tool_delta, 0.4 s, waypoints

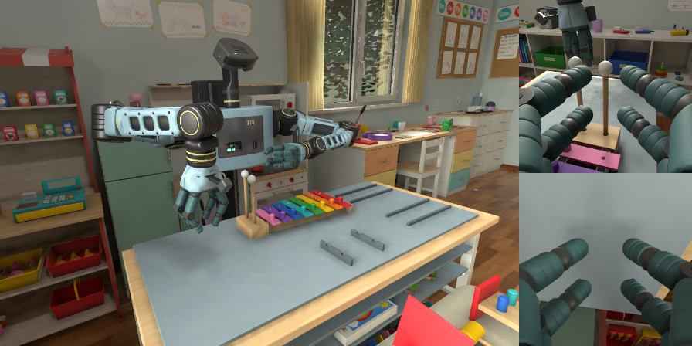R -135 264 568, -9 99 10, -71 0 -70, 25, tips 19 -20 131, 19 21 131, -19 20 131, -19 -20 131. L 33 192 831, -69 -1 -72, -72 1 69, 20, tips 19 18 132, 19 -18 131, -19 -18 131, -19 18 131. Base. Camera 390, -1 27 96, 100 4 0

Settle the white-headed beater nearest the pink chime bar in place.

R500500500t500500500i500499500m500500500r500500500 L494493513500500500495t500497499i500503499m500504499r500497499 B500500500
